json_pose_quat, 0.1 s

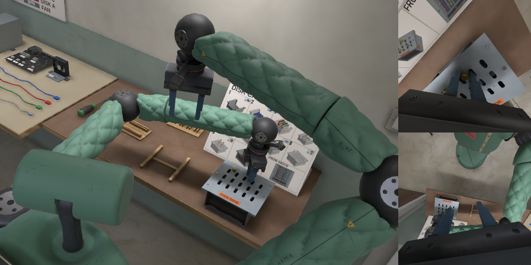R 430 -4 482, 0 0 -100, -47 88 0, 54. L 745 -121 96, 0 0 -100, -80 -60 0, 23. Base. Camera -243 -410 1034, 70 37 -61, 55 -82 13
{"right": {"position": [0.430, -0.004, 0.482], "rotation": [0.001, 0.243, -0.970, 0.002], "gripper": 0.054}, "left": {"position": [0.745, -0.121, 0.096], "rotation": [0.003, -0.895, 0.445, 0.000], "gripper": 0.023}, "base": [0.000, 0.000, 0.000]}

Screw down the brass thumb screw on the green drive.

{"left": {"position": [0.744, -0.121, 0.095], "rotation": [0.001, -0.897, 0.441, -0.001], "gripper": 0.028}}
